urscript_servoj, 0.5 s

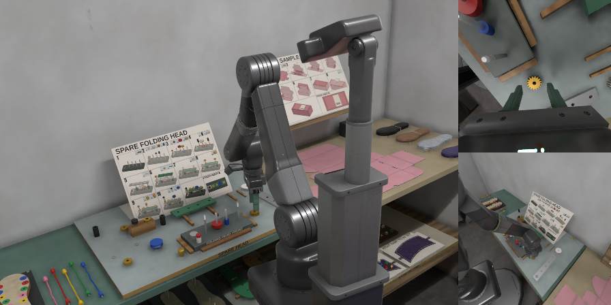R joints -4 36 105 0 39 -75, 465 -39 865, 0 0 -100, 98 -21 0, 51. Torso joints 440. Base. Camera -876 551 1699, 86 -33 -39, -38 -92 -7
servoj([-0.0630, 0.6233, 1.8314, 0.0022, 0.6824, -1.3030])
rq_move(138)
set_torso([0.440])
set_base([0.000, 0.000, 0.0000])

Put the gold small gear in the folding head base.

servoj([-0.0673, 0.6767, 1.8413, 0.0026, 0.6195, -1.2990])
